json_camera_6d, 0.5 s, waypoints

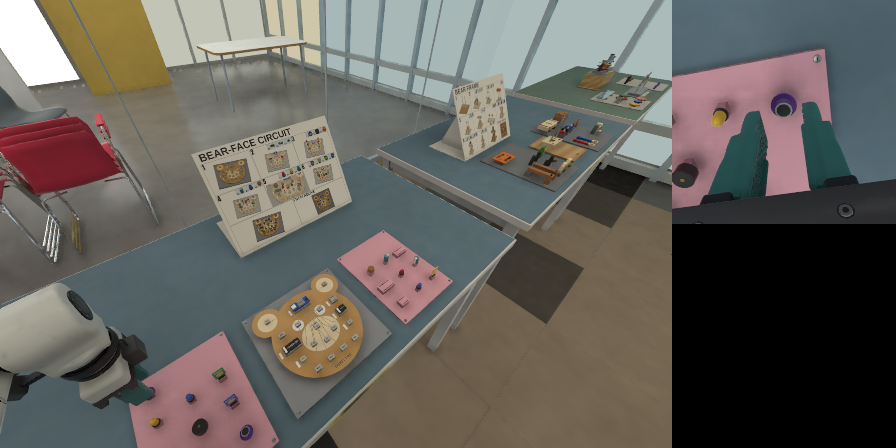R -346 285 466, 0 74 67, -63 -52 58, 29. Base. Camera 584, 0 -74 -67
{"arm": {"position": [-0.346, 0.285, 0.466], "rotation": [-0.776, 0.425, -0.467, -0.631, -0.519, 0.576], "gripper": 0.029}, "base": [0.000, 0.000, 0.000]}

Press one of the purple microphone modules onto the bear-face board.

{"arm": {"position": [-0.347, 0.290, 0.472], "rotation": [-0.776, 0.421, -0.470, -0.631, -0.521, 0.574], "gripper": 0.029}, "base": [0.000, 0.000, 0.000]}
